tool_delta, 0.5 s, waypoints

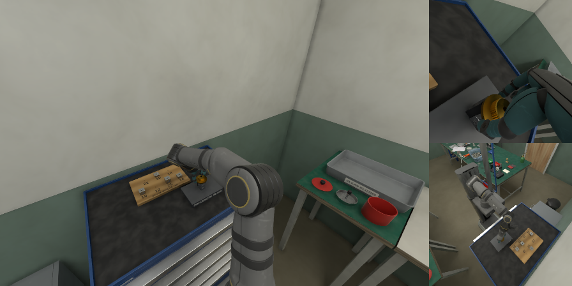R -60 522 544, -2 100 0, 68 2 73, 27, tips 17 12 104, 13 65 106, 5 38 53. Base. Camera 605, 0 53 85, 100 0 0

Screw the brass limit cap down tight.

R497501499497499578485t496514498i501486498m500500500 B500500500
